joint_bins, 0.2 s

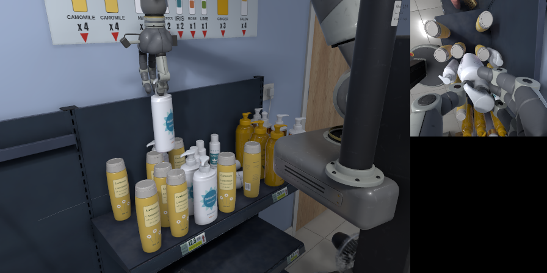R joints -39 18 0 92 -25 77 15, 514 335 451, 10 0 -99, 99 5 10, 25, tips 0 -20 175, 30 6 173, 0 28 179, -30 18 177. Torso joints 892. Base. Camera -368 568 601, 86 -38 -33, -41 -91 -3

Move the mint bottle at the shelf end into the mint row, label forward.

135 129 120 141 132 111 146 18 128 128 128 128 128 128 128 128 128 128 128 128 128 128 128 128
